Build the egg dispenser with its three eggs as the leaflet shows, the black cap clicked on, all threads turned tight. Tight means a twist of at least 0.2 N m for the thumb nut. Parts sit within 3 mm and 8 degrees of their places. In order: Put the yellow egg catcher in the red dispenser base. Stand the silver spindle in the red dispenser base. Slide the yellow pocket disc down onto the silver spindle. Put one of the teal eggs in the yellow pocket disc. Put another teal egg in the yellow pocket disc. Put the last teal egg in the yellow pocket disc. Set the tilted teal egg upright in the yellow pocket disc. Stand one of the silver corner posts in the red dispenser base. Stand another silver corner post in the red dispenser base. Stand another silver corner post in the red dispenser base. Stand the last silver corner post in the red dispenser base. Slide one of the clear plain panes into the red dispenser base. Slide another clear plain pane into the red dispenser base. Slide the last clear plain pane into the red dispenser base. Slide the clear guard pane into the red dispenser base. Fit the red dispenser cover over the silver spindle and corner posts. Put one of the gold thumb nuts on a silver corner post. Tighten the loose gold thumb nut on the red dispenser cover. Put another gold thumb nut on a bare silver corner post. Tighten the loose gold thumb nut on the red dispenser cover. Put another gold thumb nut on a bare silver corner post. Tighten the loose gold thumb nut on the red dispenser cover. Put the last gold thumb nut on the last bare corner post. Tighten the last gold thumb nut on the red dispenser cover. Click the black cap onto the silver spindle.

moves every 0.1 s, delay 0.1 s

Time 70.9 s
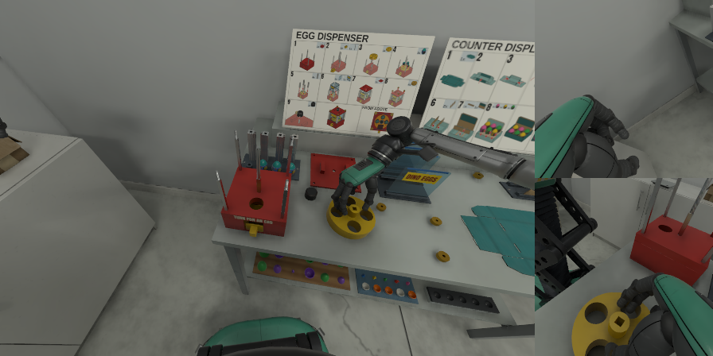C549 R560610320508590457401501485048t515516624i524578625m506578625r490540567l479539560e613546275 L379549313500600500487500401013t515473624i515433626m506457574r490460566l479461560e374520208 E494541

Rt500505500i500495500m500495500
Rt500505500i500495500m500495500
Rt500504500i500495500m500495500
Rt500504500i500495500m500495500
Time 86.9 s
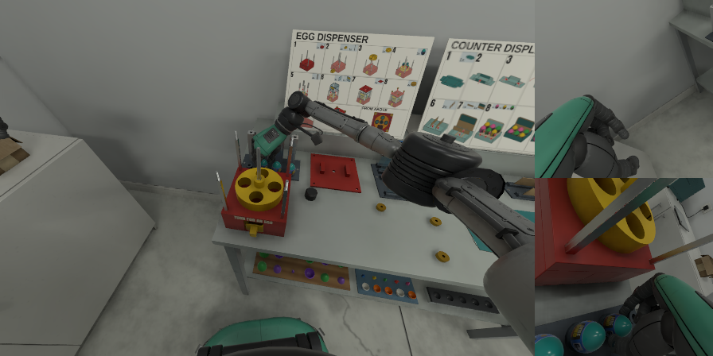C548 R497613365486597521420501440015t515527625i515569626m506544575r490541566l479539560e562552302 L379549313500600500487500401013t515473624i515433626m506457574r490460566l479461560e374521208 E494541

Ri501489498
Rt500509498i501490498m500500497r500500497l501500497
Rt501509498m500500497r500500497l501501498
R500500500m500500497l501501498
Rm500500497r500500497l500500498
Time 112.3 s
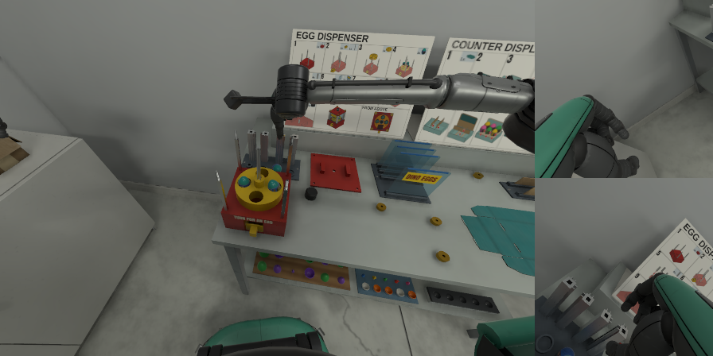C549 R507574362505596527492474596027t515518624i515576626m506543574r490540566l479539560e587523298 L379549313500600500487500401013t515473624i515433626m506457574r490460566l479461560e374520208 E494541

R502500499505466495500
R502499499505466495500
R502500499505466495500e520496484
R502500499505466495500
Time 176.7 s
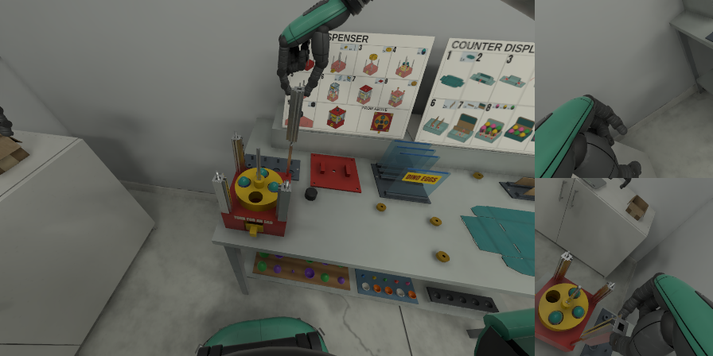C549 R513541343502600497401502516010t515528624i515563625m506545563r490543556l478542551e597516290 L379550313501600501487501401024t515480624i515426625m506456574r490460566l478461560e373528210 E494541

R501521500
R501527500
R500533500e506510497
R500537500 Le499502501
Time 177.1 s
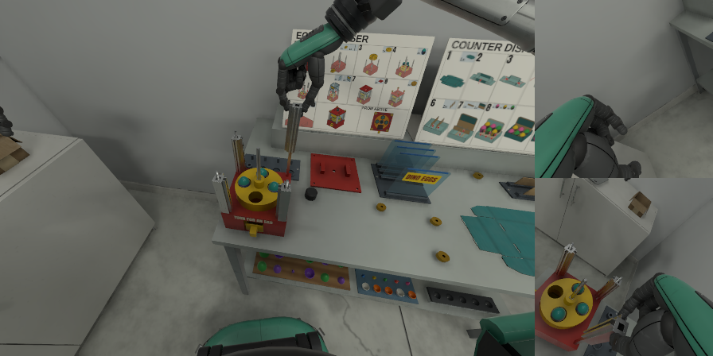C549 R514551343502600497401502516010t515528624i515563625m506545563r490543556l478542551e599520290 L379550313501600501487501401024t515480624i515426625m506456574r490460566l478461560e373527210 E494541

R501538500
R501537499
R500530500e503507498
R501523500
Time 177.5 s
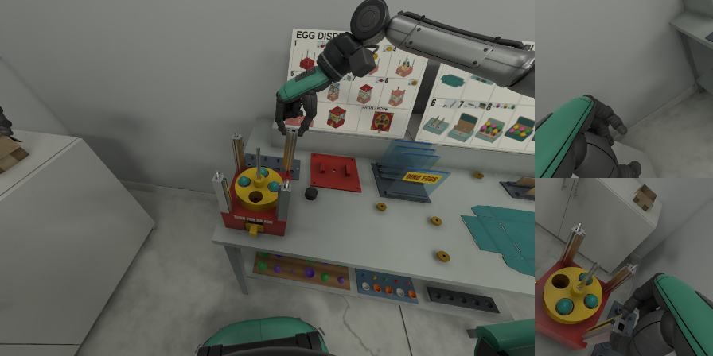C549 R514566343502600497401502516010t515528624i515563625m506545563r490543556l478542551e601525289 L379549313501600501487501401024t515480624i515426625m506456574r490460566l478461560e373528210 E494541

R501515500t503521493i504479492
R501508499t501507498i501493498
Rt500499500i499500500
R501501500t500498500i499501500
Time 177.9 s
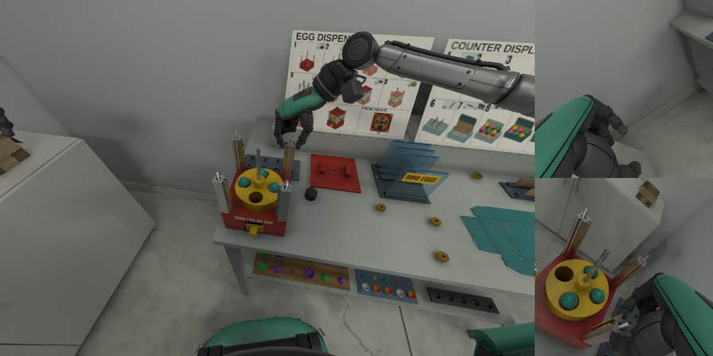C548 R514574343502600497401502516011t515528624i516564626m506545563r490543556l478542551e601528289 L379550313501600501487501401024t515480624i515426625m506456574r490460566l478461560e373528210 E494541

Rt500498500i500501500
Rt500498500i500501500
Rt500495500i500505499m500500502r500499501l500499501
Rt500494500i500508499r500499502
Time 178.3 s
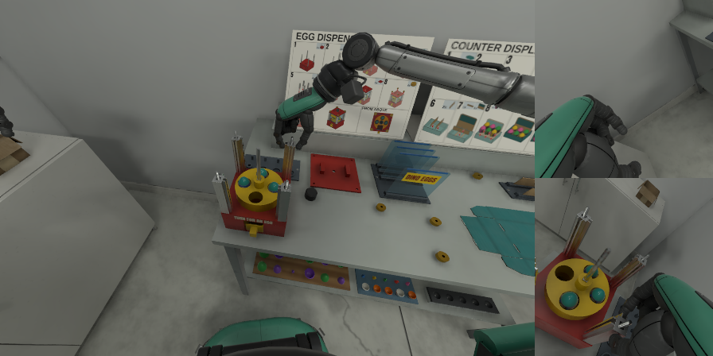C548 R514574343502600497401502516014t515526624i515566626m506545563r490543556l478542551e601528289 L379550313501600501487501401024t515480624i515426625m506456574r490460566l478461560e373528210 E494541

Rm500500506r500498506l501498505
Ri500503500m500500506r500499504l501499504
Rm500500506r500497504l501498504
Rm500499505r500499505l501499503
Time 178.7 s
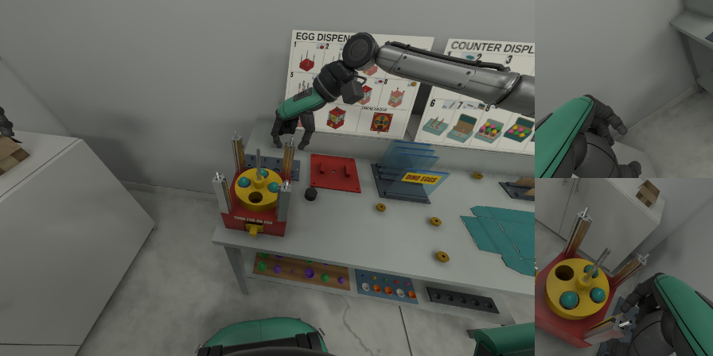C548 R514574343502600497401502516024t514521624i515574625m506544568r490541561l479540555e601528289 L379550313501600501487501401024t515480624i515426625m506456574r490460566l478461560e373528210 E494541

Rm500499504
Rl500500502
hold
R500498500m500500501r500500501l500500501
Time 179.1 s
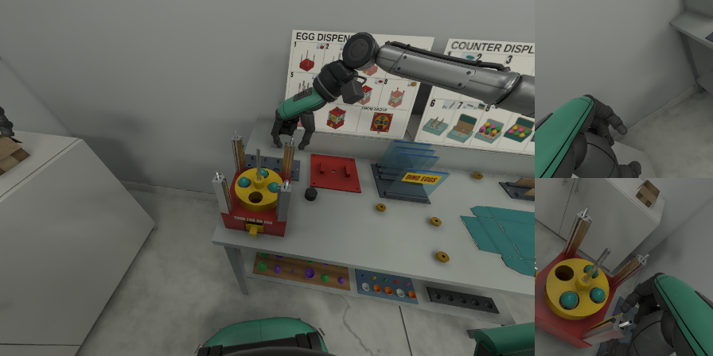C548 R514574343502600497401502516023t514520624i515574625m506543573r490540565l479539558e601528289 L379550313501600501487501401024t515480624i515426625m506456574r490460566l478461560e373528210 E494541

R500490500
R500482500
R500479499
R500481499
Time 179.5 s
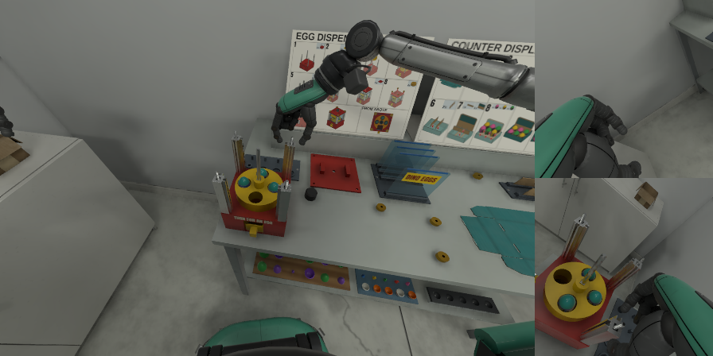C548 R514569343502600497401502516023t514520624i515574625m506543574r490540566l479538559e601527289 L379550313501600501487501401024t515480624i515426625m506456574r490460566l478461560e373528210 E494541

R500489500
R500496500
hold
hold
hold
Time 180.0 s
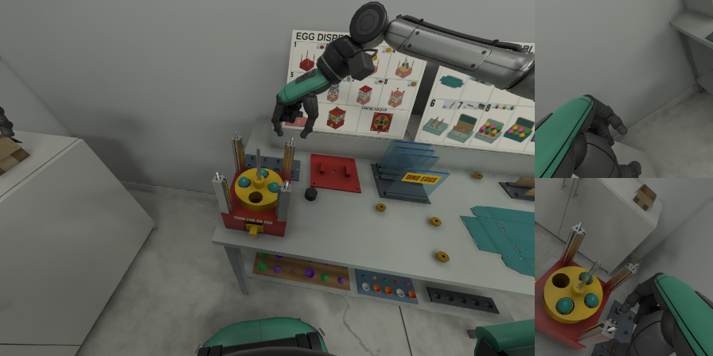C548 R514566343502600497401502516023t514520624i515574625m506543574r490540566l479538559e601525289 L379550313501600501487501401024t515480624i515426625m506456574r490460566l478461560e373528210 E494541

Rt500497501i500505501m500500504
Rt500487502i501514502m499505523
Rt500476501i503524501m497528544
Rt501473498i506522499m498552543
Rt501480497i506517497m498551526
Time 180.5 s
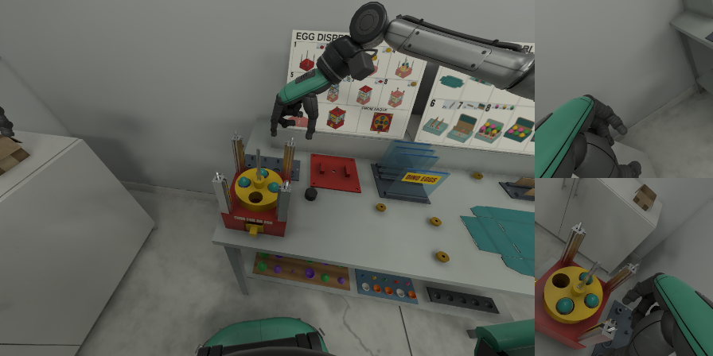C548 R514566343502600497401502516046t514507626i516589627m505549600r490540566l479538559e601525289 L379550313501600501487501401024t515480624i515426625m506456574r490460566l478461560e373528210 E494541

Ri506508498m503536507
Ri503506498m503518500
hold
Rm501503500
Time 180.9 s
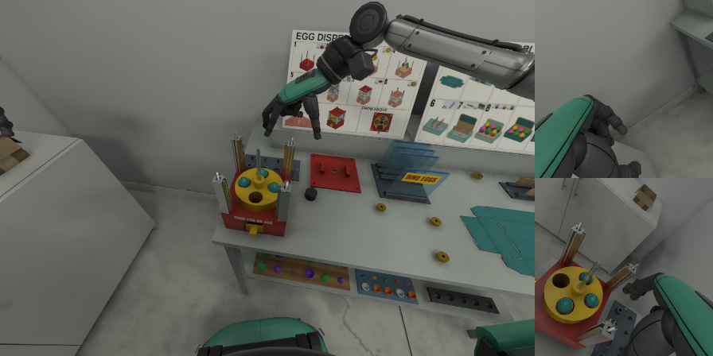C548 R514566343502600497401502516096t515488623i523604625m506605625r490540566l479538559e601525289 L379550313501600501487501401024t515480624i515426625m506456574r490460566l478461560e373528210 E494541

R500499500t500507501i500499500m500497500
R500490500t500513501i500494500m500491500
R502482501500501501500t500516501i501490500m500488500
R517485504500508500500t500513500m500488500
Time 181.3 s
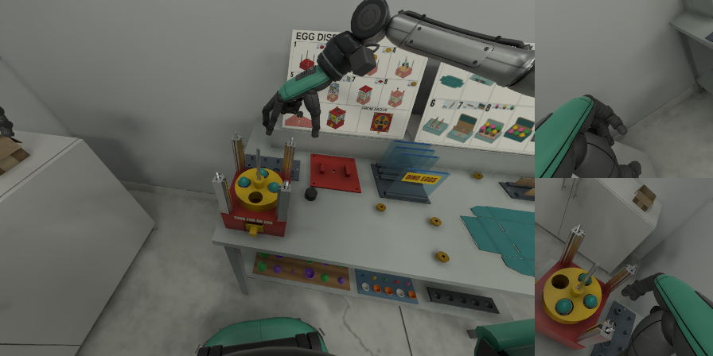C548 R514563343502600497401502516087t515497624i523598626m506600625r490540566l479538559e601525289 L379550313501600501487501401024t515480624i515426625m506456574r490460566l478461560e373528210 E494541

R535495509500516500500t500513500i500491499m500488500e520498482
R548505512500521500500t500513500i500489500m500488500e526500475
R553511514500523500500t500513500i500489500m500488500e525504474
R553513514500523500500t500511500i500488500m500488500e524506472
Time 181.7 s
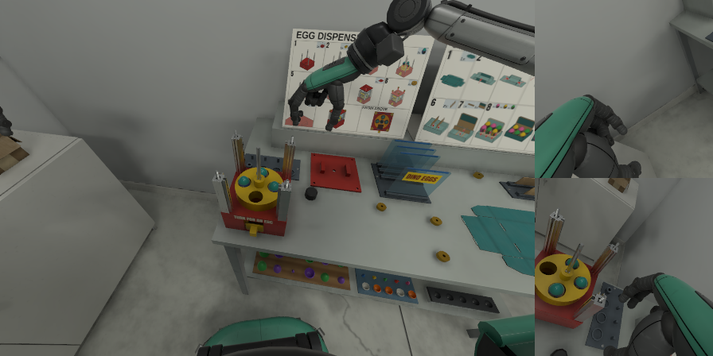C549 R529561347501600497408502539056t515514624i524584626m506585625r490540566l479538559e608523283 L379549313501600501487501401024t515480624i515426625m506456574r490460566l478461560e373528210 E494541

R553513514500523500500t500509500i500488500m500488500e520505474
R553513514501524499500t500508500i500488500m500488500
R553514514501524499500t500509500i500488500m500488500
R553514514500524499500t500501500i500498500m500499500l500501500
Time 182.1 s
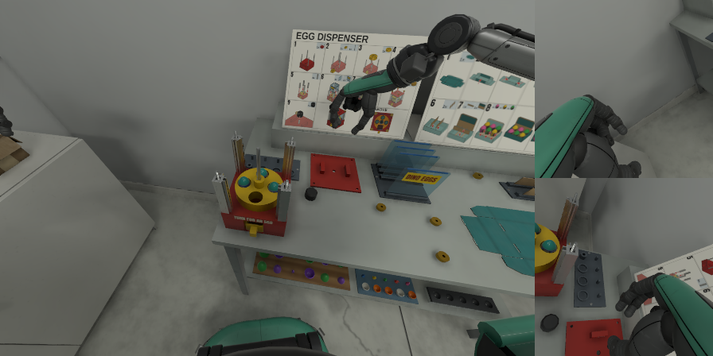C548 R552568354500600498427502569030t515525624i524570626m506569625r490540566l479538559e617526272 L379550313501600501487501401024t515480624i515426625m506456574r490460566l478461560e373528210 E494541

R553514515500524500500t501511497i499494498m500495498r500500498l500501499
R553514515500523500500t500502500i500497500m500497500r499500500l500500501
R554513514501523499500t500505499i500496499m500496499l501500500
R553513514501524499500t501511496i499493498m500494498r500501498l500500498
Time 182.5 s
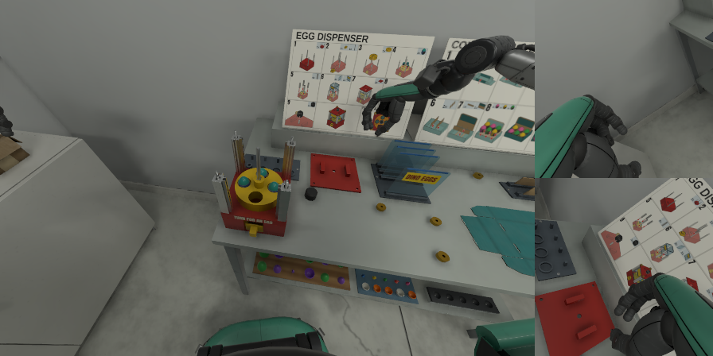C549 R571573359499600497451502587017t516533623i523564625m506564624r490540565l479539559e621529264 L379550313501600501487501401024t515480624i515426625m506456574r490460566l478461560e373528210 E494541

R553513514500524499500t499498500i500501500m500501500r501500500l500500501
R553514515500524499500t500505499i500498500m500497500r500500499l500500499
R552513515501524499500t499492503i501504502m500502502r500500502l500500502
R549512514501522500500t500501500i500499500m500499500r500500501l501500500e499500504
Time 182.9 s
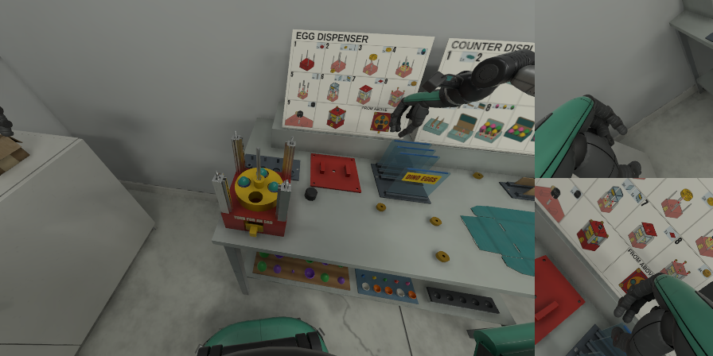C549 R597579367499600498489502599010t516536622i523561624m506561624r490540565l479539559e623530262 L379550313501600501487501401024t515480624i515426625m506456574r490460566l478461560e373528210 E494541

R544511512500520500500t500495502i500502501m500502501l500500501e498498505
R531511508500514499500t500497501
R516512504500507499500
R505509502
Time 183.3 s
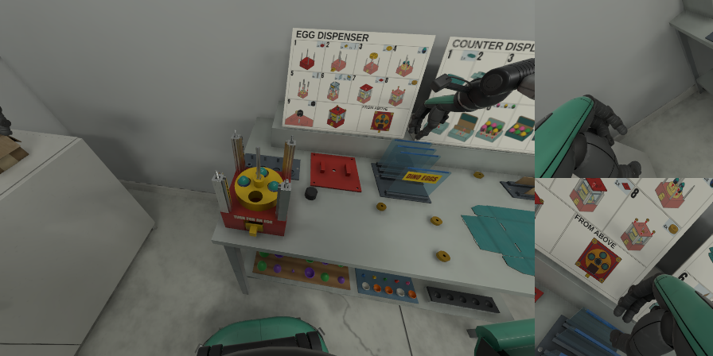C549 R613584371499600498513502599017t515531624i523563626m506563625r490540566l478539560e622530263 L379549313501600501487501401024t515480624i515426625m506456574r490460566l478461560e373528210 E494541

R501503501501501499500
hold
R500499500500500500500
R499500500
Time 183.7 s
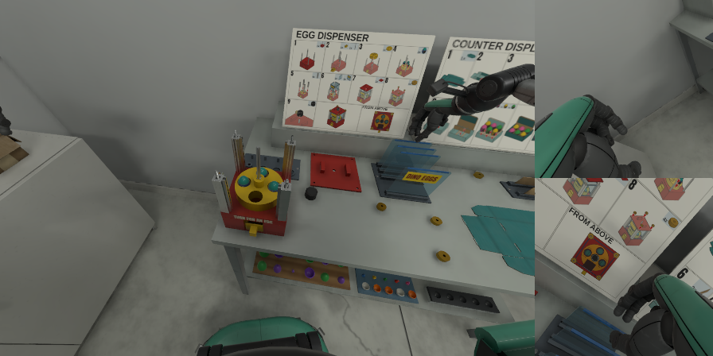C549 R614586371500600499515501599017t515531624i523563626m506563625r490540566l478539560e622530263 L379549313501600501487501401024t515480624i515426625m506456574r490460566l478461560e373528210 E494541

hold
hold
hold
R501506499
R501512499
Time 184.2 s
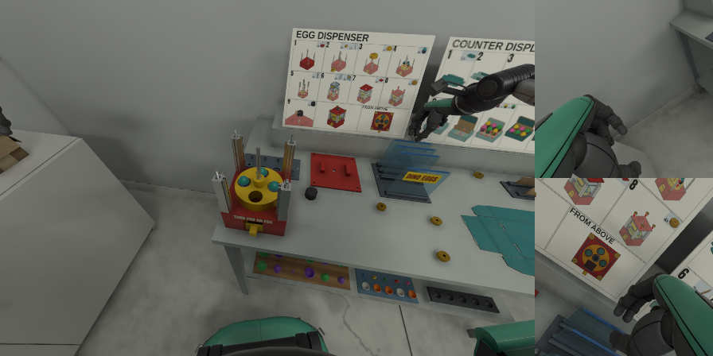C549 R614586371499600499515501599017t515531624i523563626m506563625r490540566l478539560e622530263 L379549313501600501487501401024t515480624i515426625m506456574r490460566l478461560e373528210 E494541

R502514499
R501511500501500499500
R501507500
hold
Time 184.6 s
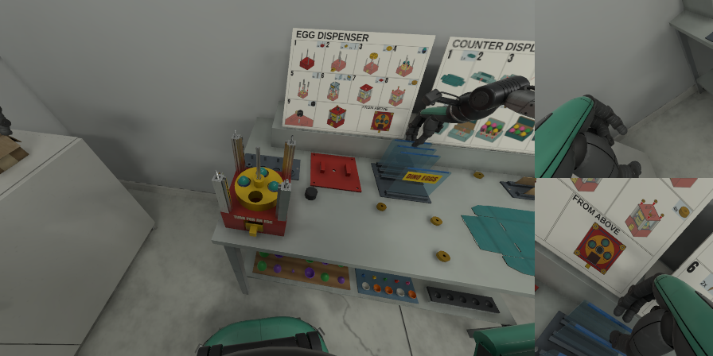C549 R614591371500600499515501599017t515531624i523563626m506563625r490540566l478539560e622531263 L379549313501600501487501401024t515480624i515426625m506456574r490460566l478461560e373528210 E494541

hold
Rt500503500i500496500m500497500
Rt500505500i500494500m500495500
Rt500505500i500494500m500495500
Rt500505500i500494500m500495500
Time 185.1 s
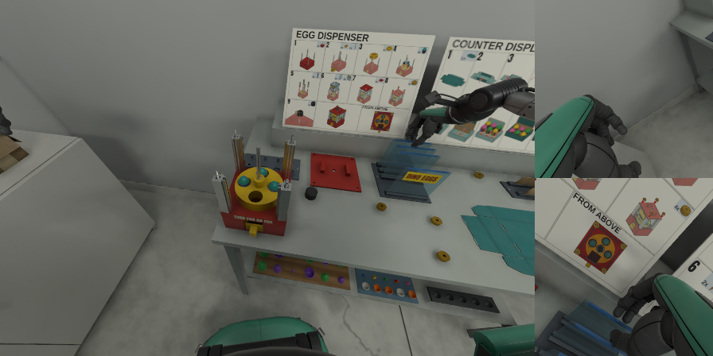C549 R614592371500600499515501599012t515533624i524560626m506560625r490540566l478539560e622531263 L379549313501600501487501401024t515480624i515426625m506456574r490460566l478461560e373528210 E494541

Rt500504500i500494500m500495500
Rt500504500i500494500m500495500
Rt500504500m500495500
Rt500504499i499496499m500498499
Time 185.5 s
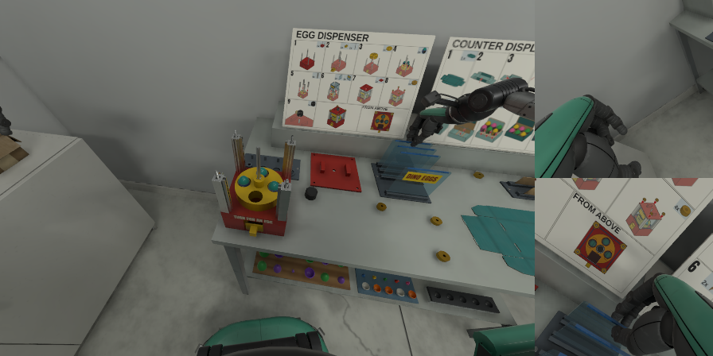C549 R614592371500600499515501599002t515538625i524554626m506555626r490540566l478539560e622531263 L379549313501600501487501401024t515480624i515426625m506456574r490460566l478461560e373528210 E494541

Rt501512496i498493497m499496497r500500498l501500498
Rt502519492i498491495m499493495r500500497
Rt502520491i498490495m499492495l501501497
R500498500t502520492i497488496m500491496r500500497
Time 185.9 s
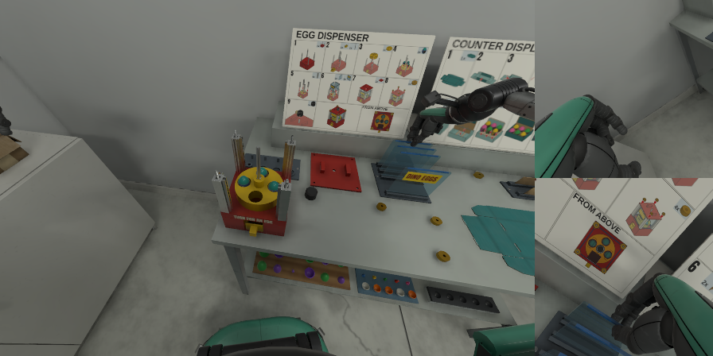C549 R614592371500600499515501599000t515539624i524552626m506553625r490540564l479539558e622531263 L379549313501600501487501401024t515480624i515426625m506456574r490460566l478461560e373528210 E494541

R499491500r500500497l501500498
R499483500i496488495r500500497l500500498
R500478499r500500497l500500498
R500476499
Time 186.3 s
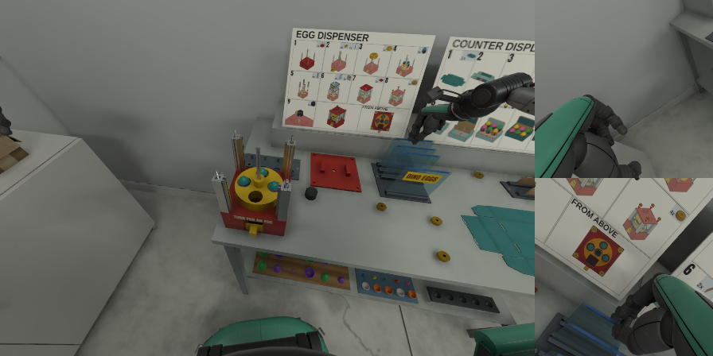C549 R614589371500600499515501599000t515539624i524552626m507552625r490540561l479540556e622531263 L379549313501600501487501401024t515480624i515426625m506456574r490460566l478461560e373528210 E494541

R500475500i498490496r500501497l500501498
R500476500
R500477500
R499476500r499501499l500501498
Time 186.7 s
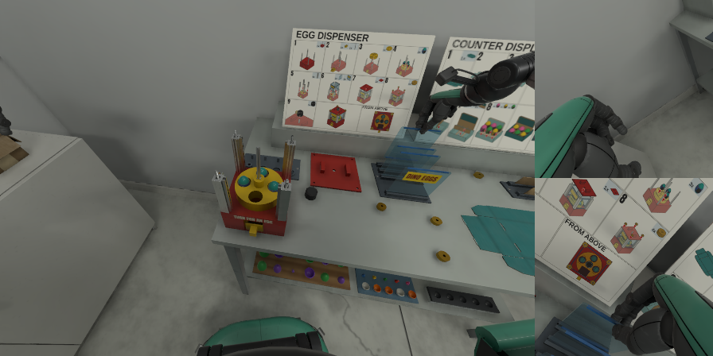C549 R614578371500600499515501599000t515539624i524551626m507552625r491541558l479541553e622529263 L379549313501600501487501401024t515480624i515426625m506456574r490460566l478461560e373528210 E494541

R496477499
R493477498
R490478498t503520492r500501499
R487479497
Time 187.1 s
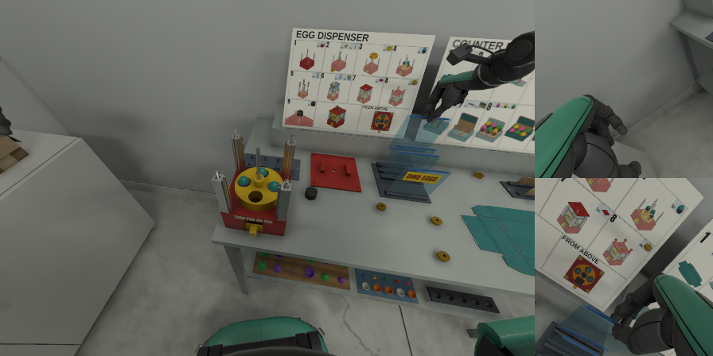C549 R613570371500600500515500599000t515539624i524551626m507552625r490542557l478542551e622528263 L379549313501600501487501401024t515480624i515426625m506456574r490460566l478461560e373528210 E494541

R477479495e500492502
R467479493499499500500
R456481491
R449485489
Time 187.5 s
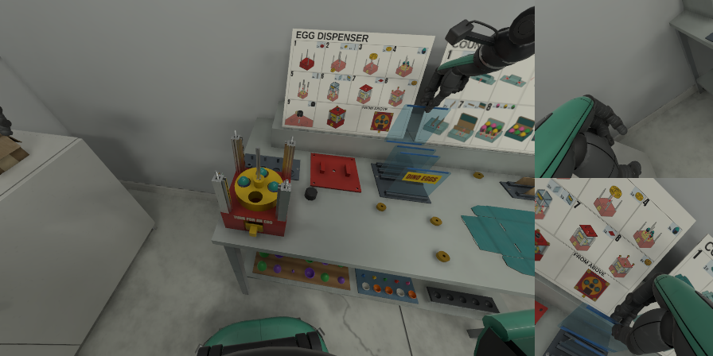C549 R603560369500600499514501599000t516539624i525551626m507552625r490542556l478542551e621526263 L379549313501600501487501401024t515480624i515426625m506456574r490460566l478461560e373528210 E494541

R446487488
R446487488
R446487488e492491515
R446486488e488488515
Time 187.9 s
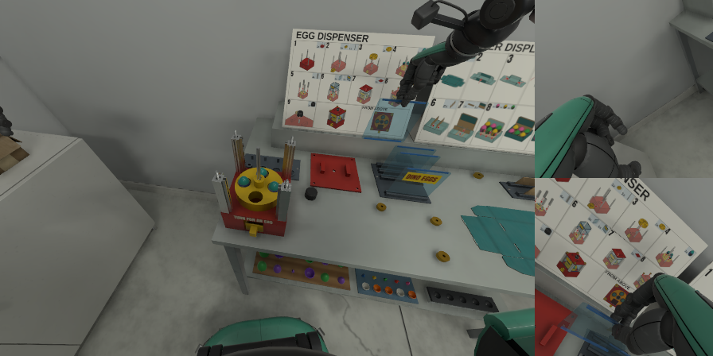C549 R581554364500600499514501599000t516539624i525551626m507552625r490542556l478542551e620524267 L379550313501600500487501401024t515480624i515426625m506456574r490460566l478461560e373528210 E494541

R446487488e487487518
R446488488e484489521
R446486489e481486522
R446487488
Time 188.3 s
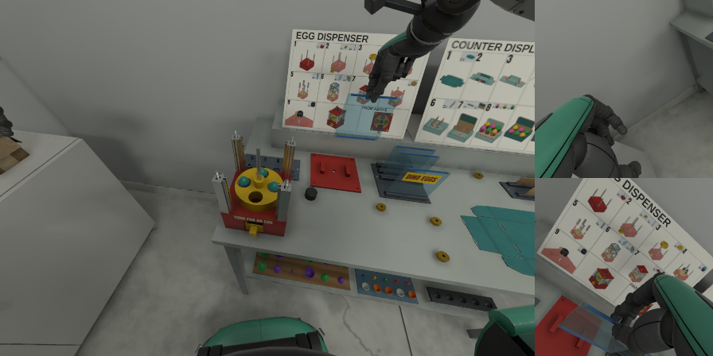C549 R558549359500600500514500599000t516539624i525551626m507552625r490542556l478542551e614519275 L379550313501600501487501401024t515480624i515426625m506456574r490460566l478461560e373528210 E494541

R446487488
R446487488
R446487489e468483523
R446487489e466482521
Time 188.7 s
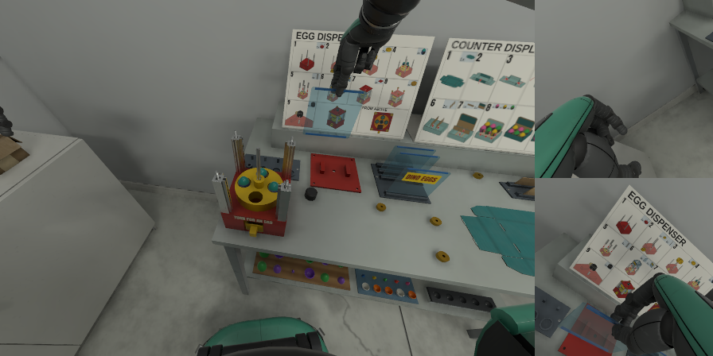C549 R535543353500600499514501599000t516539624i525551626m507552625r490542556l478542551e603513285 L379550313501600501487501401024t515480624i515426625m506456574r490460566l478461560e373528210 E494541

R446487488e464485520
R447486488e461485518
R450488489e462487515
R455489491e463488512
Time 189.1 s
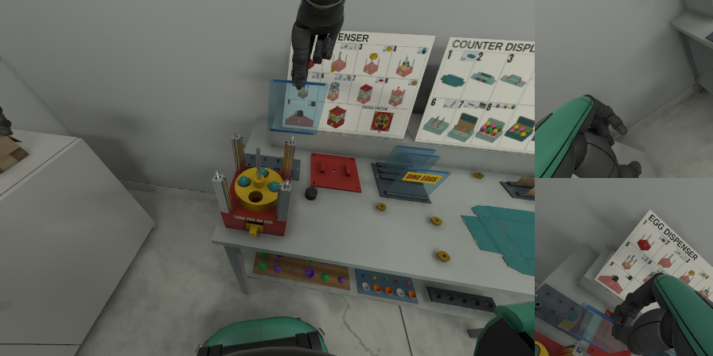C549 R515538349500600499514501599000t516539624i525551626m507552625r490542556l478542551e588506293 L379549313501600501487501401024t515480624i515426625m506456574r490460566l478461560e373528210 E494541

R467497493e473493508
R479507495e485499505
R491514498t504521491m498491495r500501500
R498514500
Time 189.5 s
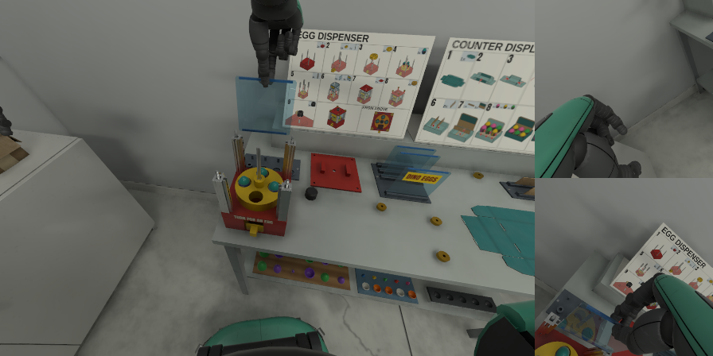C549 R497537345500600499514501599000t516539624i525551626m507552625r490542556l478542551e576503297 L379550313501600501487501401024t515480624i515426625m506456574r490460566l478461560e373528210 E494541

R501509500
hold
L500499499
hold
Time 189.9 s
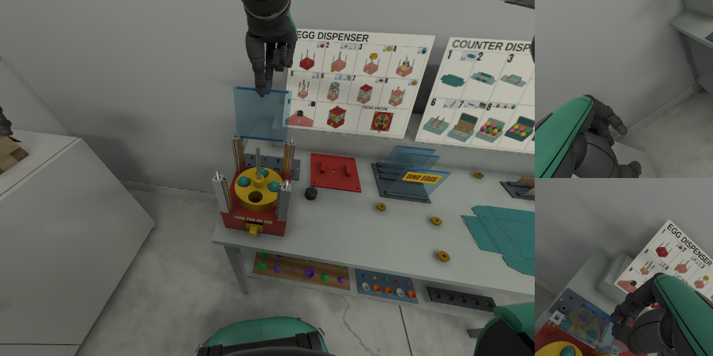C549 R497541344500600499514501599000t516540624i525552626m506552625r490543556l478542551e576504297 L379549313501600501487501401024t515480624i515426625m506456574r490460566l478461560e373528210 E494541

R500500501
R501501503500501500500
R501502506500502499500
R501503507500503499500
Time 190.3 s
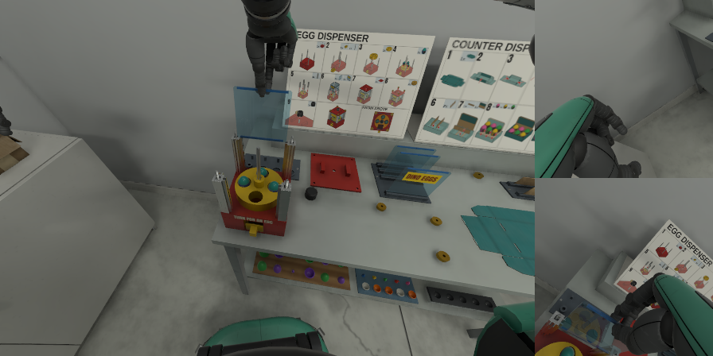C549 R497541345499600499514501599000t516540624i525552626m506552625r490543556l478542551e576505297 L379549313501600501487501401024t515480624i515426625m506456574r490460566l478461560e373528210 E494541

R501503506500502499500t503520492i496488495
R501501504500501499500
hold
hold
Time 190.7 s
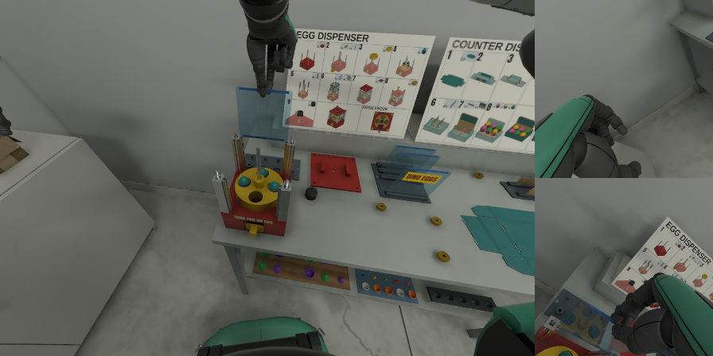C549 R497542347501600499517501599000t516540624i524552626m506552625r490543556l478542551e574505298 L379549313501600501487501401024t515480624i515426625m506456574r490460566l478461560e373528210 E494541

hold
hold
R500502499
R501505499500499501500
R501506500
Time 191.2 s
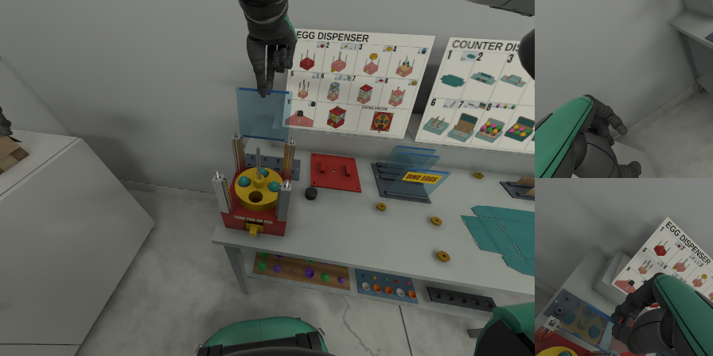C549 R497543347501600499517501599000t516539624i524552626m506552625r490543556l478542551e574505298 L379549313501600501487501401024t515480624i515426625m506456574r490460566l478461560e373528210 E494541

R501505500
R500504500
hold
hold
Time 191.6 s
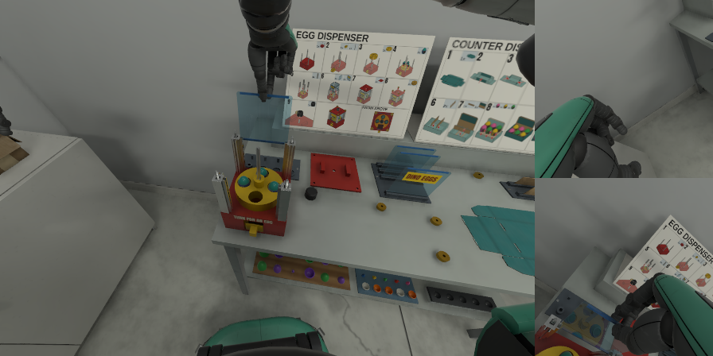C549 R497545348500600499516501599000t516539624i524552626m506552625r490543556l478542551e575506298 L379549313501600501487501401024t515480624i515426625m506456574r490460566l478461560e373528210 E494541

hold
R500508499
R500518498
R500527498e503508502
R500531498e503509502
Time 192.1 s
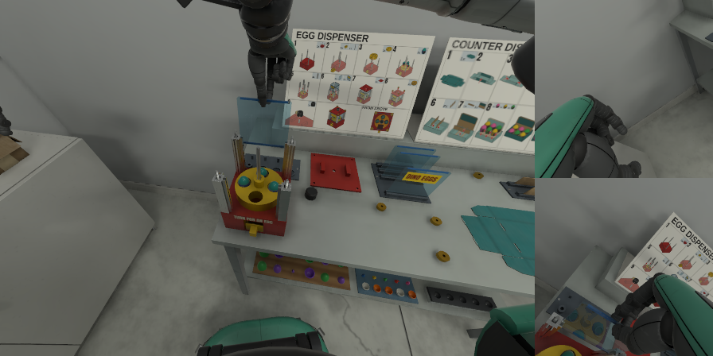C549 R497549347500600499516501599000t516539624i524552626m506552625r490543556l478542551e575508299 L379549313501600501487501401024t515480624i515426625m506456574r490460566l478461560e373528210 E494541

R501536498i497489495m499493496e503512503
R500537499
R500532499
R501530498
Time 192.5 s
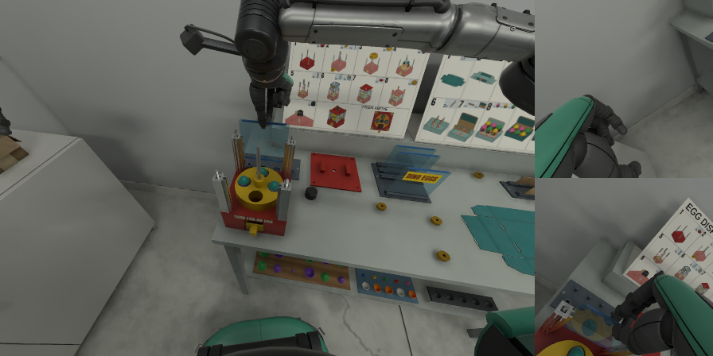C549 R497562346500600499516501599000t515539624i524551626m506552625r490543556l478542551e576512300 L379549313501600501487501401024t515480624i515426625m506456574r490460566l478461560e373528210 E494541

R500522499
R500515500t502516494i498491496m500494497
R500507500t501505498i499497499m500498499
Rt500499500i500501500m500501500
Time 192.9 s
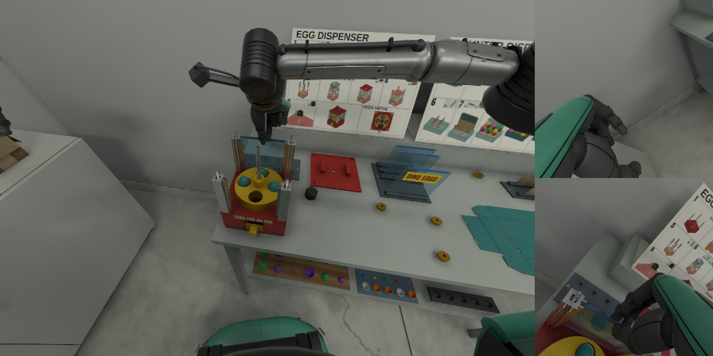C549 R497572345500600499516501599000t515539624i524551626m506552625r490543556l478542551e577517301 L379549313501600501487501401024t515480624i515426625m506456574r490460566l478461560e373528210 E494541

Rt500499500
Rt500499500i500502500m500502500
Rt500498500i500502500m500502500
Rt500495500i499507500m500506500r500499501l500499501
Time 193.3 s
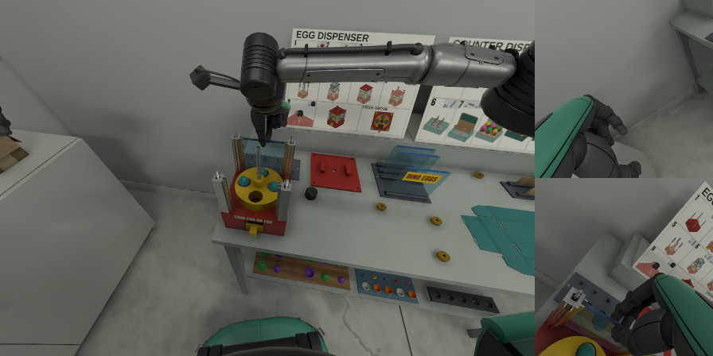C549 R497573345500600499516501599002t515537625i524553626m506554625r490543556l478542551e577517301 L379549313501600501487501401024t515480624i515426625m506456574r490460566l478461560e373528210 E494541

Rt500491500i500511500m500509500r500500503
Rt500494500i500509500r500498506l501498505
Rt500497500r500499504l501499504
Ri500501500r500497504l501498504
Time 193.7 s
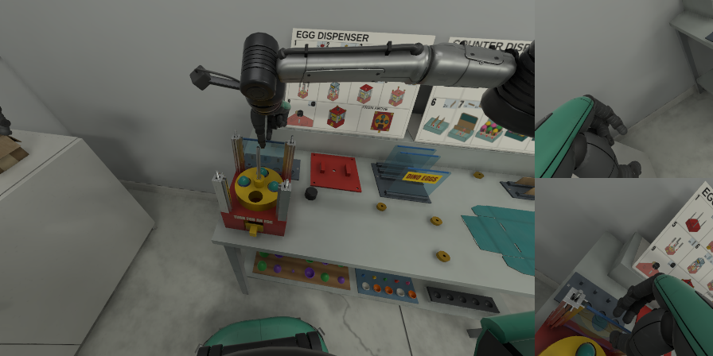C549 R497573345500600499516501599016t515531625i524561626m506561625r490542558l478541552e577517301 L379549313501600501487501401024t515480624i515426625m506456574r490460566l478461560e373528210 E494541

Rr500498503l501499503
Rr500499503
R500500499l500500502
Rr500501502
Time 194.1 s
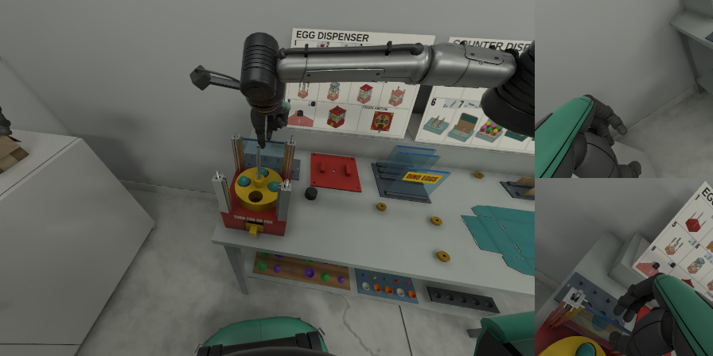C549 R497573345500600499516501599020t515529625i524564626m506564625r490539564l479538558e577517301 L379549313501600501487501401024t515480624i515426625m506456574r490460566l478461560e373528210 E494541

hold
Rl500501501
R500498500
R500490500
R501480500t500501500i500498500
